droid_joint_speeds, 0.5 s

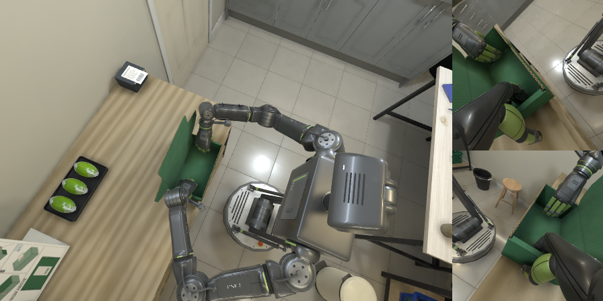R joints 51 26 -42 75 79 -97 -57, 484 -143 873, -15 -14 -98, -9 99 -12, 4, tips 15 36 123, 17 54 124, 4 55 125, -12 54 121, -28 53 109. L joints 76 37 -86 91 -90 69 142, 473 124 881, 2 30 -95, 0 95 30, 77, tips 15 -1 125, 21 -93 125, 4 -92 125, -12 -93 122, -28 -92 108. Torso joints 433. Base. Camera 348 190 1885, 5 -32 -94, -92 -39 9

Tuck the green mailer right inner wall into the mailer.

[0.05, -0.08, -0.04, -0.21, 0.03, -0.11, 0.04, 1.00, -0.001, 0.002, -0.003, 0.000, 0.000, 0.000, 0.000, 0.003, 0.002, -0.001, 0.003, -0.001, -0.004, -0.001, 0.001, 0.00, 0.00, 0.00, -0.01, 0.00, 0.00, 0.00, 0.20, 0.000, 0.000, 0.000, 0.000, 0.000, 0.000, 0.000, 0.000, 0.000, 0.000, 0.000, 0.000, 0.000, 0.000, 0.000, 0.000, 0.000, 0.000, 0.000]
